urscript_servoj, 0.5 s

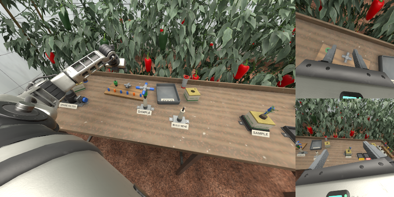R joints 36 75 44 143 -83 94 19, 295 -289 491, 93 24 -29, 33 -88 35, 110. L joints 32 64 -19 88 -136 71 36, 539 532 162, 57 30 -76, 46 -89 0, 52. Torso joints 463. Base. Head 32 44. Camera 109 44 490, 61 39 -69, 54 -84 0
servoj([0.6321, 1.3018, 0.7617, 2.4923, -1.4402, 1.6426, 0.3241]) # right
rq_move(0) # right
servoj([0.5602, 1.1119, -0.3362, 1.5408, -2.3773, 1.2346, 0.6255]) # left
rq_move(135) # left
set_torso([0.463])
set_base([0.000, 0.000, 0.0000])
set_head([0.5651, 0.7646])

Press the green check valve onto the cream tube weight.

servoj([0.3807, 1.1307, -0.3079, 1.4278, -2.4582, 1.0798, 0.7802]) # left
set_base([0.000, 0.000, -0.0003])
